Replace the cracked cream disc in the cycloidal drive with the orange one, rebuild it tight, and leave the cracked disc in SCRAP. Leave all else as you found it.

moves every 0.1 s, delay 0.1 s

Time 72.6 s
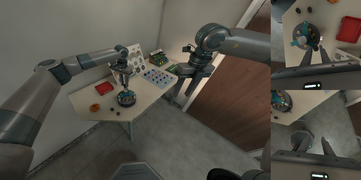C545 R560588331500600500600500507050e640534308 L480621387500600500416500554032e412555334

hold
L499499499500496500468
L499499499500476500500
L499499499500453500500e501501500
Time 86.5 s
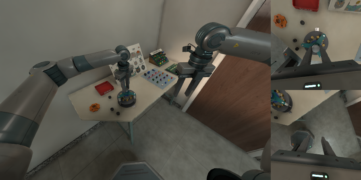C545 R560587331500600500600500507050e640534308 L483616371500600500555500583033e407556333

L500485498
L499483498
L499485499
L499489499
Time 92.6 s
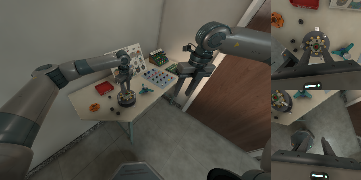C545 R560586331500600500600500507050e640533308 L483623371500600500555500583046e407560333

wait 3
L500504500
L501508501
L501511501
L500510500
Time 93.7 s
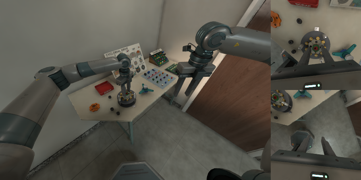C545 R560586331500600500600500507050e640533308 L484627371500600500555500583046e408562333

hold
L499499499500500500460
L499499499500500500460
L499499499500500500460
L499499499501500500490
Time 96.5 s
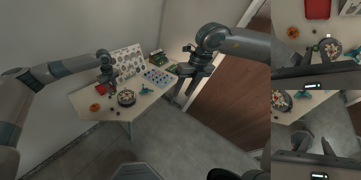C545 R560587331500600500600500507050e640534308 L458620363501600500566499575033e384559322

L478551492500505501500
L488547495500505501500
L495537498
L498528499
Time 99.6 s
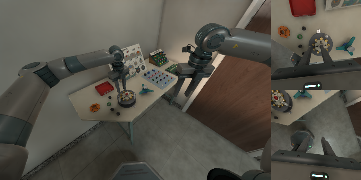C545 R560587331500600500600500507050e640534308 L478617369500600500572500569041e400556330

L515530504
L506528501
L501521500
L499516499
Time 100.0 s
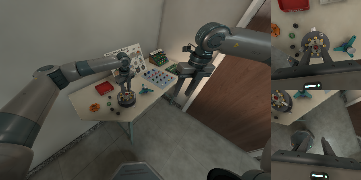C545 R560587331500600500600500507050e640534308 L484626371500600500572500569041e407561333

L499510499500500500500
L499506499
hold
L499501499
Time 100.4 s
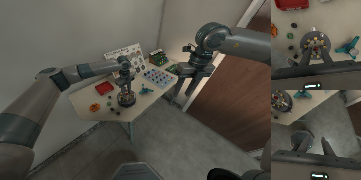C545 R560587331500600500600500507050e640534308 L484630371500600500572500569041e408564332

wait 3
L500499499
hold
L500499499500500500460
hold
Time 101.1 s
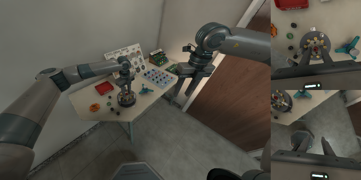C545 R560587331500600500600500507050e640534308 L484631371500600500572500569036e408564332

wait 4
L498499499
hold
hold
hold
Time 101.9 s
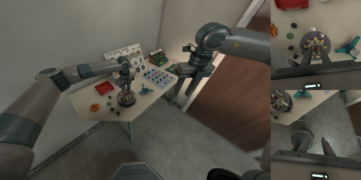C545 R560587331500600500600500507050e640534308 L484631371500600500572500569033e408564332

L499498499
L499496499
L499492499
L499489499
L499488499
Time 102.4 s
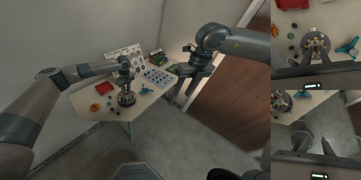C545 R560587331500600500600500507050e640534308 L483629371500600500572500569033e408564332

L499487499
L499489499
L499492499
L499495499
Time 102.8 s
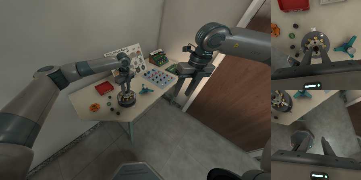C545 R560587331500600500600500507050e640534308 L483625371500600500572500569033e407561332

hold
hold
hold
L500492499
L498484499
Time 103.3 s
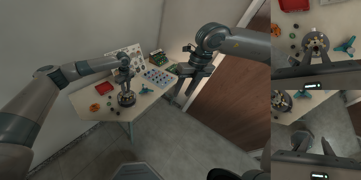C545 R560587331500600500600500507050e640534308 L483625371500600500572500569033e407561333

L493474499e495485499
L484471500e489482497
L469472504e478482493
L454479507
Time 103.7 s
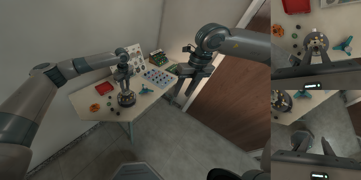C545 R560588331500600500600500507050e640534308 L481618371500600500572500569033e406557332

L445487512
L443494516
L445501520
L447506524
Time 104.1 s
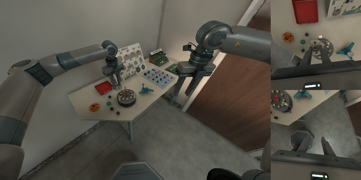C545 R560586331500600500600500506050e640533308 L467611375501600500572500569033e394552327

L449510528
L451514531e490506494
L455518534e497505498
L459520536
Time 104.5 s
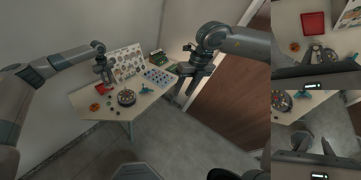C545 R560586331500600500600500507050e640533308 L448614384501600499572500569033e387555324

L465524536
L472525533
L481525524
L488523516
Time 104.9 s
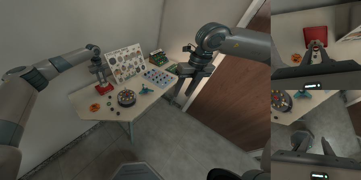C545 R560587331500600500600500507050e640534308 L433624398501600499572500569033e389558325

L495517508
L498512502
hold
hold
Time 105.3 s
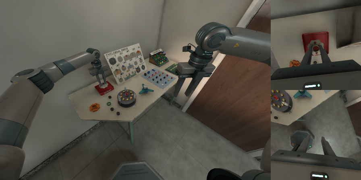C545 R560587331500600500600500507050e640534308 L430631402500600500572500569033e392562326

L500499499
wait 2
L499506501
L498513503
L499519503
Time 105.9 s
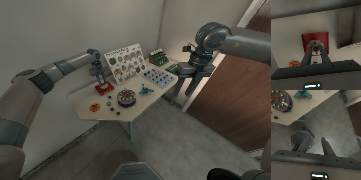C545 R560587331500600500600500507050e640534308 L430632403500600500572500569033e392562326

L499521502
L500518500
L500514499501500500500
L500509498
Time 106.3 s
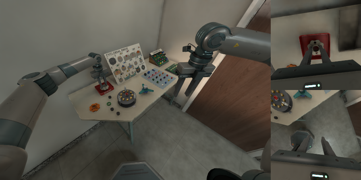C545 R560587331500600500600500507050e640534308 L430639404500600500572500569033e394566326

L499506498
L499503499
hold
hold
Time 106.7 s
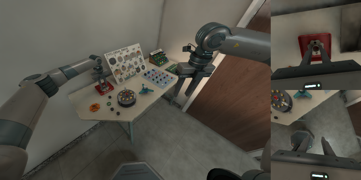C545 R560587331500600500600500507050e640534308 L430642404500600500572500569033e393568326

L500500499500500500513
hold
hold
hold
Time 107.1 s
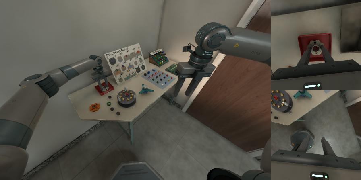C545 R560587331500600500600500507050e640534308 L430642404500600500572500569046e394568326

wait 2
L499494499
L500490499
L500483499e502489503
L500479497500500500504
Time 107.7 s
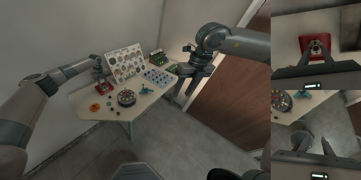C545 R560587331500600500600500507050e640534308 L430640404500600500572500569046e394567326

L498474488
L496473475
L494476458
L492482445
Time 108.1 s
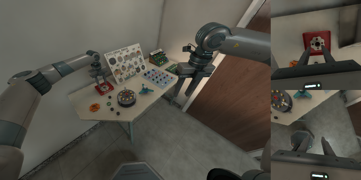C545 R560587331500600500600500507050e640534308 L429632399500600501572500569050e389563324

L491489437e454498468
L491495435e456499466
L491500434e460501466
L491505434e464504466
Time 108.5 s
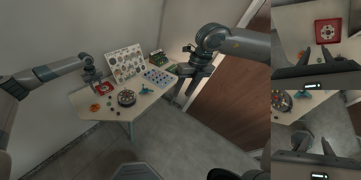C545 R560587331500600500600500507050e640534308 L426629378500600502572499569050e373561313

L492509438e468506467
L493513444e474508471
L495518457e481508478
L496520470
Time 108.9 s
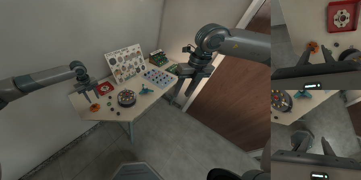C545 R560587331500600500600500507050e640534308 L423632357500600501572499569050e360563301

L498517484
L499511493
hold
L500502499
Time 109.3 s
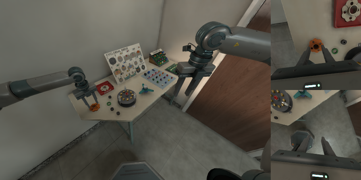C545 R560586331500600500600500506050e640533308 L423637352500600500572500569050e357565297

hold
hold
hold
L500507500
L501514501
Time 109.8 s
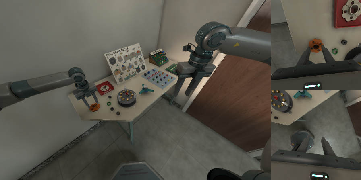C545 R560586331500600500600500507050e640533308 L423637352500600500572500569050e357565297

L500516500
L500511500
L500505500
hold
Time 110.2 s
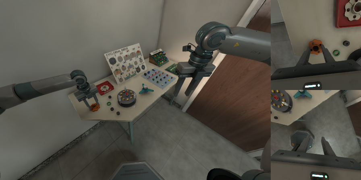C545 R560586331500600500600500507050e640533308 L423642352500600500572500569050e358567297

hold
hold
L500499499500500500460
L500499499500500500460
L500499499500500500460
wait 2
L500499499501500500460
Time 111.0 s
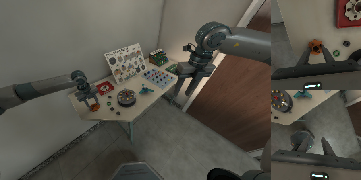C545 R560586331500600500600500507050e640533308 L423643352500600500572500569045e358568297

L500499499501500500490
L500499499500500500490
L500500499500500500490
hold
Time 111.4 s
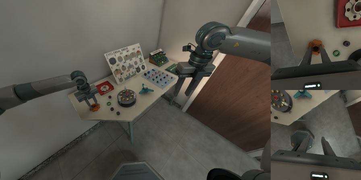C545 R560586331500600500600500507050e640533308 L423643352500600500572500569033e358568297

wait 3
L500496499
L500493499
L500487499
L501482499
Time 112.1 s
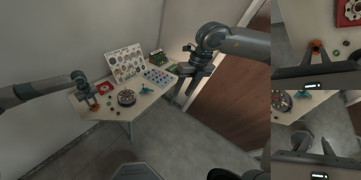C545 R560586331500600500600500507050e640533308 L423642352500600500572500569033e358567297

L503473500500502500500
L508466502500505500500
L519459505500507500500
L531456508500508500500
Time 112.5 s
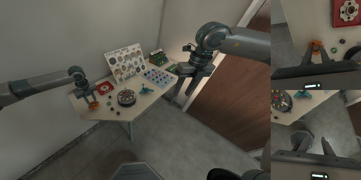C545 R560586331500600500600500507050e640533308 L424634352500600501574499568033e358564298

L542458512499509500500e531480535
L548464514499509500500e537482538
L553471516500509500500e540484538
L555477516501509500500
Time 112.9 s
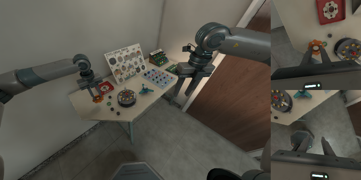C545 R560587331500600500600500507050e640534308 L437620356500600500580500560033e367558308

L557481516501509500500
L558485517500508500500
L559490517500508500500
L559497517501509500500
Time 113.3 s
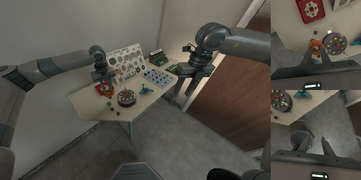C545 R560587331500600500600500507050e640534308 L457613362500600500586500550033e383554321

L557505517501509499500
L553513515501509499500e549504521
L540521512501508499500e537510514
L526526507501507500500
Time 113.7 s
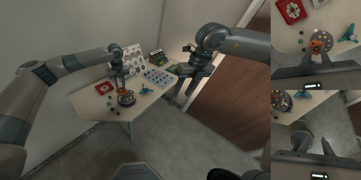C545 R560587331500600500600500507050e640533308 L477614369500600499591500541033e401554331

L512525503
L503520500
L500513500
L499507499
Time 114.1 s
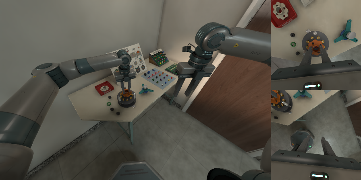C545 R560587331500600500600500507050e640534308 L484623371500600500594500535033e408559333

hold
L499500499
hold
hold
hold
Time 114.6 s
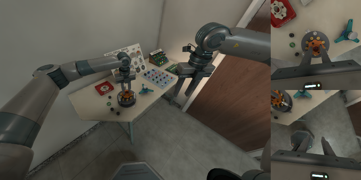C545 R560587331500600500600500507050e640534308 L484625371500600500594500535033e408560333

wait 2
L499500499
L498500500
L498501500
L498501500
L499502499
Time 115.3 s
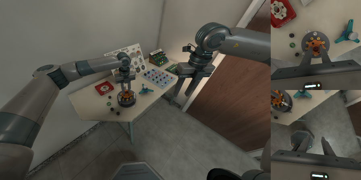C545 R560587331500600500600500507050e640534308 L484625371500600500594500535033e408560333

L499502499
L499502499
L499502499
L499502499
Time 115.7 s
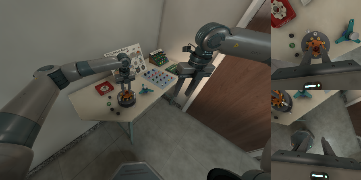C545 R560587331500600500600500507050e640534308 L484626371500600500594500535033e408561333

L500502499
L500502499
hold
L499502498
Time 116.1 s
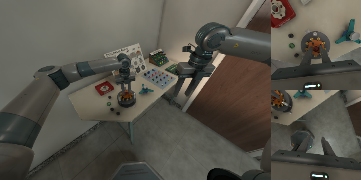C545 R560587331500600500600500507050e640534308 L484627371500600500594500535033e408561333

L499504499
L499505499
L499505499
L499505499
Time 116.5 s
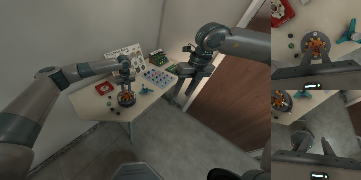C545 R560587331500600500600500507050e640534308 L484629371500600500594500535033e408562333

L499504499
L499503499
hold
hold
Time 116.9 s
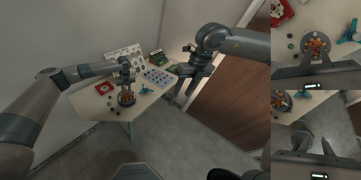C545 R560587331500600500600500507050e640534308 L484631371500600500594500535033e408564332

hold
hold
L499500499500500500510
L499500499500500500507
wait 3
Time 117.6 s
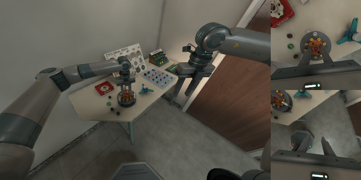C545 R560587331500600500600500507050e640534308 L484631371500600500594500535040e408564332

hold
L500494499
L500488499
L500479499
L497473498501500499508
L489468496
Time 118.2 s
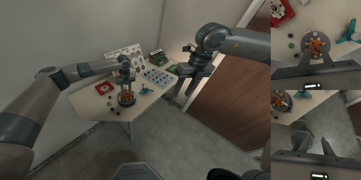C545 R560587331500600500600500507050e640534308 L484628371500600500594500535040e408562333

L477467492e479480494
L462473488
L451482484
L444496482
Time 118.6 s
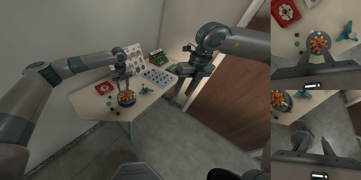C545 R560586331500600500600500507050e640533308 L477616369500600501594499535048e401555330

L443509482
L448524483
L455534486
L467543489e475520481
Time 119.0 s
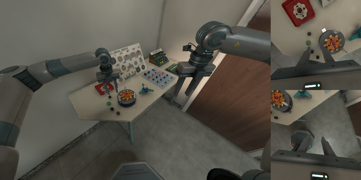C545 R560586331500600500600500507050e640533308 L458618363501600501594499535048e383557322

L477545492e486522487
L488541495e493519492
L494533497e500518497
L498522499
